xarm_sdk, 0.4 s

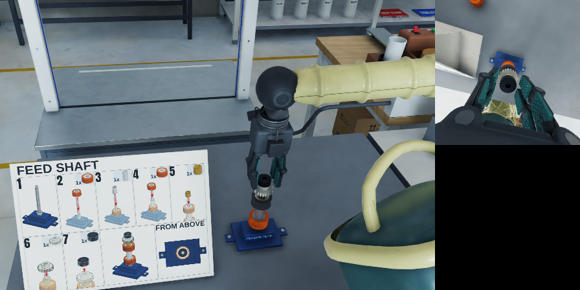R 522 -247 210, 0 0 -100, -48 -88 0, 43. Base. Camera 42 306 850, 60 -51 -61, -62 -78 4
arm.set_servo_cartesian([521.8, -247.4, 210.2, -179.9, -0.2, -28.8])
arm.set_gripper_position(323)
base.move(0.0, 0.0, 0.0)

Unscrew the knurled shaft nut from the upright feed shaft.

arm.set_servo_cartesian([521.6, -247.5, 209.8, -180.0, 0.0, -79.9])
base.move(0.1, 0.0, 0.0)
